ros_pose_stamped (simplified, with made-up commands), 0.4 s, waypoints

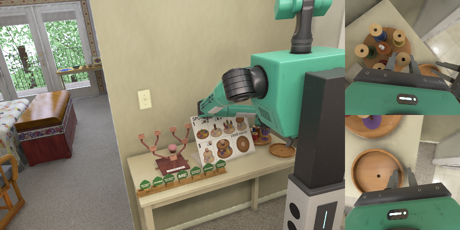R 401 -267 24, 32 12 -94, 38 -92 1, 26. L 513 -170 84, 38 -36 -85, -69 -73 0, 35. Base. Camera -795 675 849, 91 -17 -38, -21 -97 -9
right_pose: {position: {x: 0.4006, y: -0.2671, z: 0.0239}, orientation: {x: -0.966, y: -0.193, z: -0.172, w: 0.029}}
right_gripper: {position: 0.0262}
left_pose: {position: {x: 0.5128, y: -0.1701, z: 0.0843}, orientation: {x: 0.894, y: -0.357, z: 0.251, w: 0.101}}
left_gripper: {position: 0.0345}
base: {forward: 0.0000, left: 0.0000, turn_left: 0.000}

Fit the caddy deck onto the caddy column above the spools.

right_pose: {position: {x: 0.4003, y: -0.2669, z: 0.0241}, orientation: {x: -0.964, y: -0.198, z: -0.177, w: 0.032}}
left_pose: {position: {x: 0.5123, y: -0.1693, z: 0.0803}, orientation: {x: 0.893, y: -0.360, z: 0.251, w: 0.102}}
left_gripper: {position: 0.0002}
base: {forward: 0.0000, left: -0.0001, turn_left: 0.000}
